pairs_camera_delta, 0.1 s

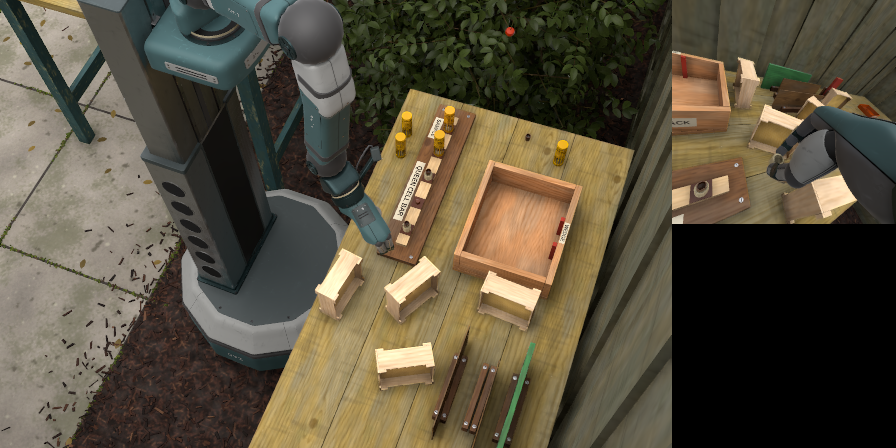R 101 35 1735, 30 38 88, 39 79 -47, 6, tips 16 31 124, 16 60 126, 6 43 69. Camera 1662, -8 -48 -87

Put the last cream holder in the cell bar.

position x=+25 y=-36 z=+32 rotation rx=+0.0 ry=-3.2 rz=-5.7 grip=-6 thumb thumb_x=+1 thumb_y=+4 thumb_z=-1 index index_x=+1 index_y=-4 index_z=-1 middle middle_x=+0 middle_y=+0 middle_z=+0
